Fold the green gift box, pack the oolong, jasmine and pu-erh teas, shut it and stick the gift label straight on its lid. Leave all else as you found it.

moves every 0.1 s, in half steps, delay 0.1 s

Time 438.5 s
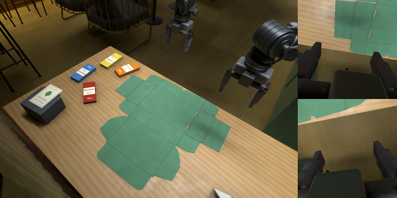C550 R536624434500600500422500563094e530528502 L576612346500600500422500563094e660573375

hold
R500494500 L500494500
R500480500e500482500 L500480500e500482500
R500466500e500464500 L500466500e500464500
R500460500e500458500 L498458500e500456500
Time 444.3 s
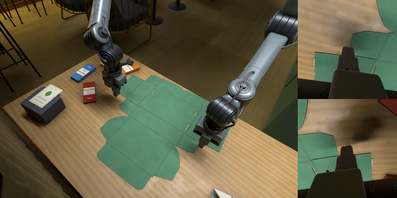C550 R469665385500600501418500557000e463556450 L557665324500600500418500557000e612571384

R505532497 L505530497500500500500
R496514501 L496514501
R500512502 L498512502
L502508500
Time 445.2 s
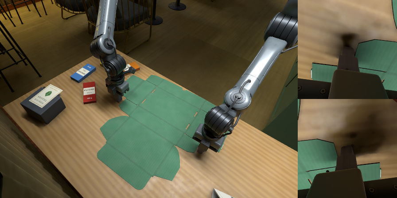C550 R471669384499600501418498557000e466557447 L555669325501600499418501557000e610571383

R516500491 L490498510
R519480490 L489480512
R521458488 L485458513
R527446481 L476448517
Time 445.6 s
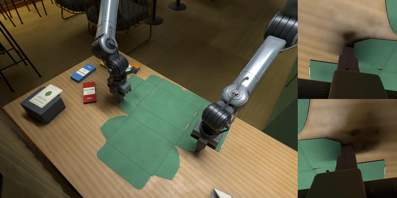C550 R472665383498600501418498558000e465557449 L555665325502600499418502557000e611571384

R527450481e489494504 L476452517
R505482495 L497484503
R481520514 L521520486
R478548518 L524546485
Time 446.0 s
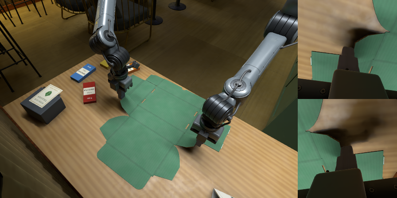C550 R472661383500600501418499557000e463556450 L555661325501600500418501557000e612571386

R491556506 L509556494
R505536495 L496536501
R512506490 L488506508
R512474490 L483474511
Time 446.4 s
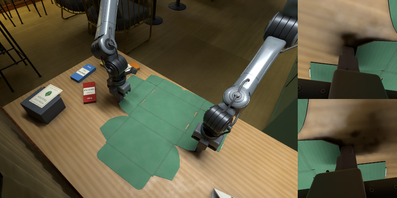C550 R472669383500600500418500557000e466557447 L555668325500600500418500557000e610571383

R517452489 L483452513
R526446483 L473446519
R534450477 L466452523
R544458468 L457460530
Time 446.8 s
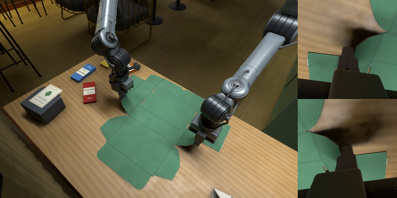C550 R477658380500600500418500557000e465557449 L550658328500600500418500558000e611571387

R551468462e516502471 L449468536
R560486458e525504458 L442486543
R565504455 L435504545
R560522460 L442522541
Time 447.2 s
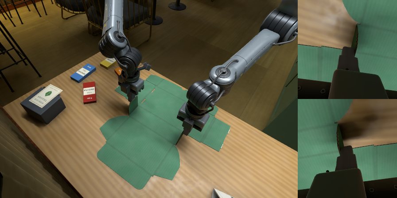C550 R490655371500600500418500557000e471558441 L538654337500600500418500557000e607571388

R548534467 L454534533
R531542478 L469542522
R517546489 L483546513
R505542497 L495544505
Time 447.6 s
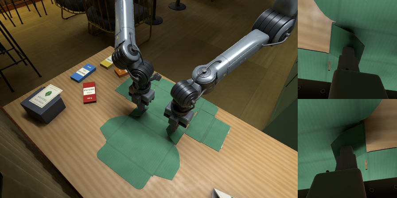C550 R497663366500600500418500557000e479559433 L530663342500600500418500557000e600570385

R500536500 L500536502
R500520500 L500520500
R498502502 L500502500
R497462503 L502462498
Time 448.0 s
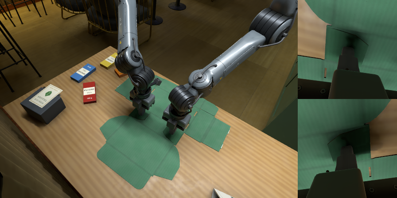C550 R497667366500600500418500557000e480559431 L530667343500600500418500557000e598570384

R490416508e462498535 L509416494
R476400517e456494542 L524400483
R457410528e458492544 L541412470
R439444548 L566444459
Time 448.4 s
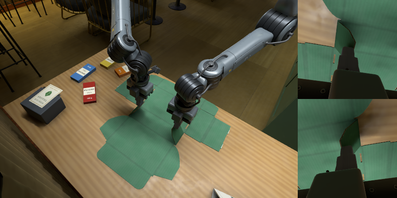C550 R492648369500600500418500557000e471559440 L535648339500600500418500557000e608571389

R427480566 L587478455
R436504587 L602504471
R452516598 L610516491
R462522609 L614522502
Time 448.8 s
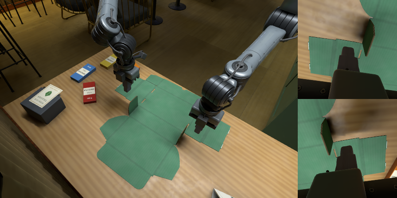C550 R479647387500600500418500557000e462556458 L556647333500600500418500557000e617571396

R466522609 L614524504
R465522607 L612522503
R468526604e472464582 L607526505
R474544582e484474556 L587544504
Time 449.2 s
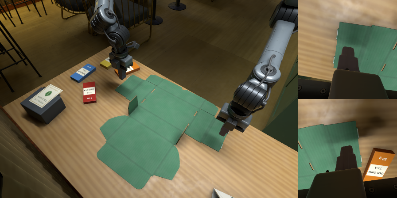C550 R471652411500600500418500557000e456550478 L581653334500600500418500557000e625569407

R482558557 L561556503
R492540527 L531538496
R496512507
hold
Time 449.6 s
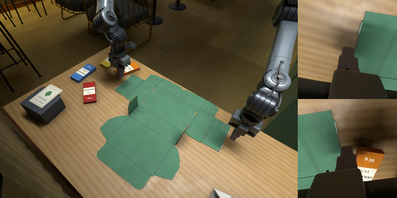C550 R469661419500600500418500557000e456549482 L590660334500600500418500557000e627568407

L498500500
hold
hold
R502500498
hold
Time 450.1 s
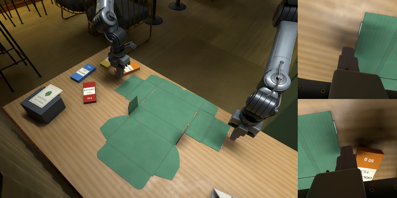C550 R469660419500600500418500557000e456549482 L590661334500600500418500557000e627568407

hold
hold
R500526502 L499526504
R500550502 L499550506
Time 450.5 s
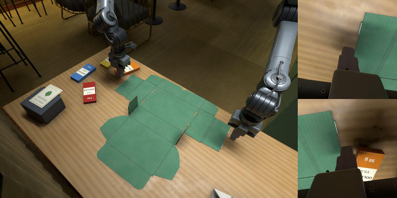C550 R469661419500600500418500557000e457550481 L589661334500600500418500557000e627568406

R504544501 L501544506
R503526497 L497526503
R512512490 L486512509
R522502484 L478502516
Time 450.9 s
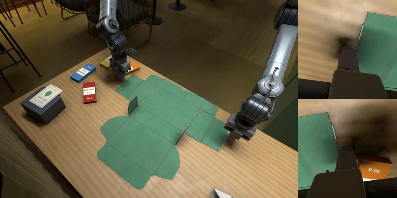C550 R469669419500600500418500557000e460552479 L589669335500600500418500557000e627569403

R524502483 L481502514
R517500489 L490498508
R517480487 L488480510
R519458486 L485458511
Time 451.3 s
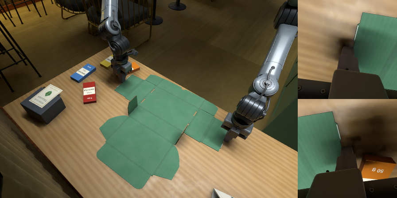C550 R471669418498600502418498558000e460553479 L587669336501600499418502557000e628569404

R526446483 L476448517
R526450483 L476452517
R502482498 L498484502
R476520515e489488506 L524520483
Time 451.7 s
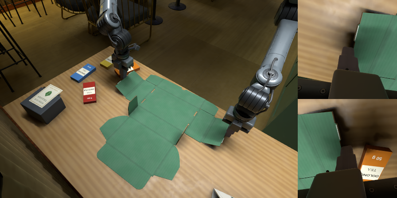C550 R473659416499600501418498557000e458551481 L585658338501600499418501557000e628568408

R476548517 L524550483
R489558506 L509560494
R509540496 L495538505
R519508490 L485506511
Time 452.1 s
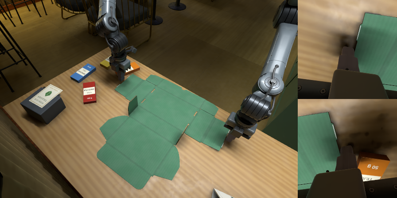C550 R470669418500600500418500557000e460553478 L589669335500600500418500557000e626569404

R517472487 L483472513
R522446484 L485446511
R529440480 L473442521
R538446473 L464448527
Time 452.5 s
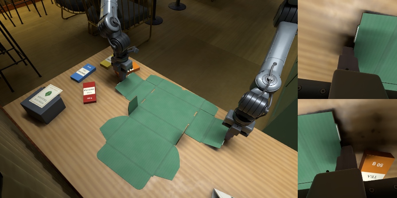C550 R473662416499600501418499557000e459551480 L586661337501600499418501557000e628568408

R548456467 L454458533
R553468464 L449468536
R551484464 L452486533
R534496475e509512479 L470496524
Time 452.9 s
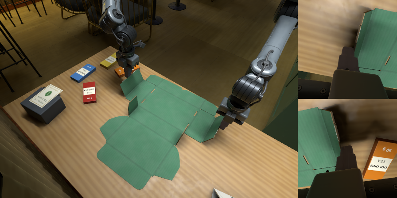C550 R482653410500600500418500557000e462554477 L576653344500600500418501557000e629567410

R483494511 L517494489
R444486551 L562488468
R485488579 L572490517
R555494589 L566494584
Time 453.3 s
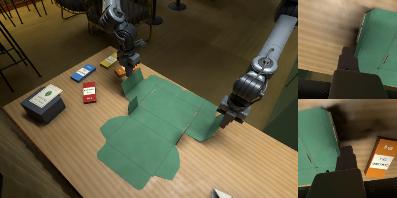C550 R478651415500600500418500557000e458549484 L582651342500600500418500557000e630565416

R594502588 L558500613
R590510568 L537510604
R570538527e523514507 L501538574
R552562495e530534476 L477562548
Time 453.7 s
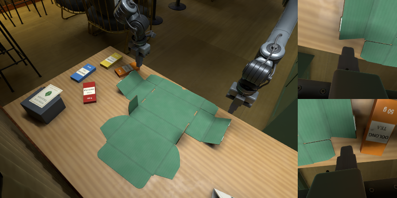C550 R496653432500600500418500557000e462549493 L592653365500600500418500557000e643557426

R528546484 L479544520
hold
L499502504
hold
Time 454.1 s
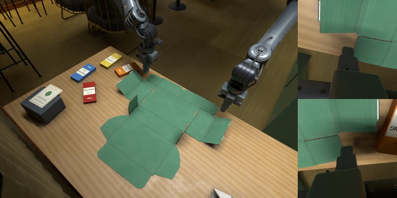C550 R501661430500600500418500557000e465552490 L589660369500600500418500557000e643558424

R500504500 L500504500
R502526502 L499526504
R503546507 L498546508
R503542505 L499542506
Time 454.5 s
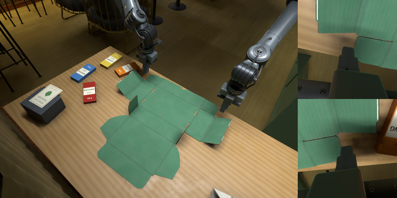C550 R501665430500600500418500557000e466554489 L589665370500600500418500557000e641559422

R502526498 L497526503
R512512490 L486512509
R521502486 L479502514
R517502489 L485502511
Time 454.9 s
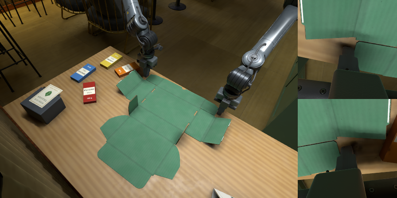C550 R503669430499600501418499557000e468556487 L587669371500600500418501557000e640560421

R517498489 L486498509
R517480487 L485480511
R519458486 L483458513
R528446482 L476446517
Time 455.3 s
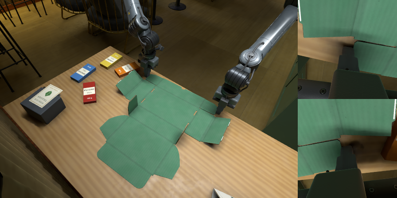C550 R503667429498600502418497557000e468555488 L587666371502600499418502557000e642559422

R528450482e495494505 L475452519
R507480495 L495484503
R483518513 L521520486
R478548516 L521546486
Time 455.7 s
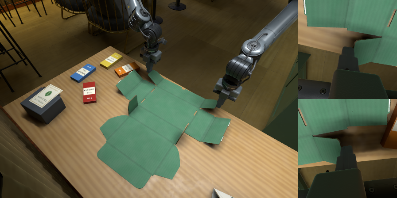C550 R505660429500600501418499557000e466553489 L586660372501600500418501557000e643558423

R489556506 L509556494
R503536497 L496536501
R514506491 L488506508
R516474493 L485474511
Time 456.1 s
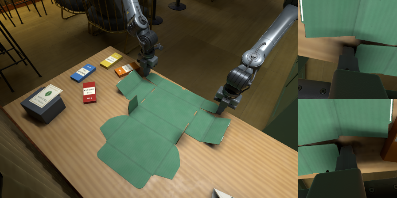C550 R503669429500600500418500557000e468555487 L587669371500600500418500557000e640560422

R519450488 L483452515
R526446483 L475446519
R534450477 L468450524
R544458468e515514489 L457458530
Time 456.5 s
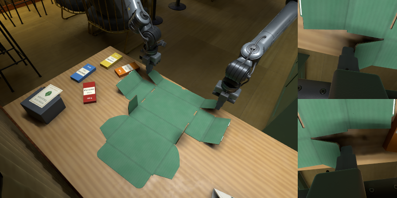C550 R507659427500600500418500557000e469555489 L583659374500600500418500557000e644558423

R553468464 L447468536
R560486458 L440486542
R565504455 L437506546
R558522459 L442522541
